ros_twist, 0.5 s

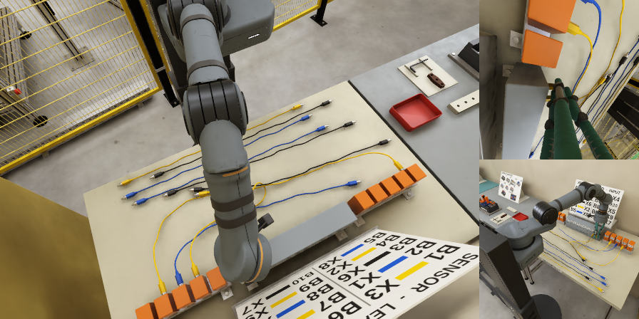R 603 -188 934, -25 -1 -97, -49 -86 14, 19. Base. Camera 730 -199 1683, -42 17 -89, 44 90 -4

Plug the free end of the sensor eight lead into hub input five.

twist: {linear: {x: -0.001, y: -0.001, z: 0.001}, angular: {x: 0.01, y: 0.00, z: 0.00}}
gripper: {position: 0.034}
cmd_vel: {linear: {x: 0.000, y: 0.000}, angular: {z: 0.000}}
